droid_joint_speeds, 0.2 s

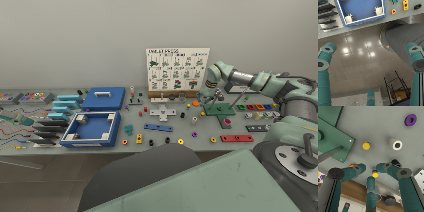R joints 68 70 -79 99 -129 99 104, 444 -442 144, 0 0 -100, 26 97 0, 25, tips 0 -20 146, 18 10 146, -18 10 147. L joints 132 67 -96 122 -111 138 -83, 329 328 451, 0 0 -100, 0 -100 0, 142, tips 0 82 147, 71 -41 147, -71 -41 147. Torso joints 471. Base. Camera 98 -25 680, 59 -20 -78, -31 -95 0

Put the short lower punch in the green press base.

[0.00, 0.00, 0.00, -0.01, 0.00, -0.01, -0.01, 0.82, 0.000, 0.000, 0.000, 0.000, 0.000, 0.000, 0.000, 0.000, 0.000, 0.00, -0.01, 0.00, 0.00, 0.00, 0.00, 0.01, 0.00, 0.000, 0.000, 0.000, 0.000, 0.000, 0.000, 0.000, 0.000, 0.000, 0.000, 0.003, -0.004, 0.60]
